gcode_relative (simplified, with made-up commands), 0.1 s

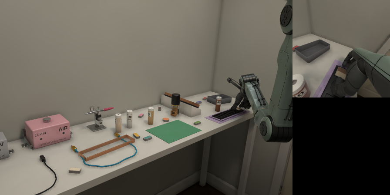R 349 -438 796, 36 -10 -93, -24 -97 2, 28, tips 22 24 129, 22 88 130, 8 53 87, -13 49 78. Base. Camera 14 966 1280, 55 -78 -31, -81 -58 3

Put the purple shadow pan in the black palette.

G91 G1 X0.0 Y0.0 Z0.0 A0.0 B0.0 C0.0 S28.0
